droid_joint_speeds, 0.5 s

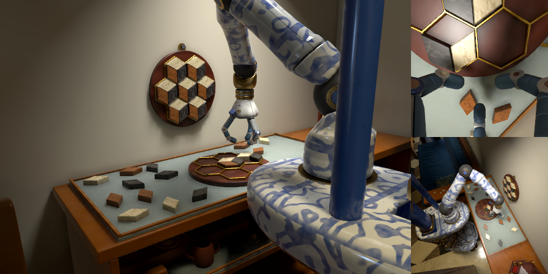R joints -27 45 -55 111 49 50 -50, 482 -108 65, 2 0 -100, 100 -7 2, 47, tips 0 -32 133, 27 16 133, -27 16 132. Torso joints 538. Base. Camera -343 622 374, 79 -55 -25, -58 -82 -3

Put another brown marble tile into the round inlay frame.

[0.43, 0.38, 0.07, -0.79, 0.00, 0.37, 0.16, 0.67, 0.000, 0.000, 0.000, 0.000, 0.000, 0.000, 0.000, 0.000, 0.000, 0.000, 0.000, 0.000, 0.000]
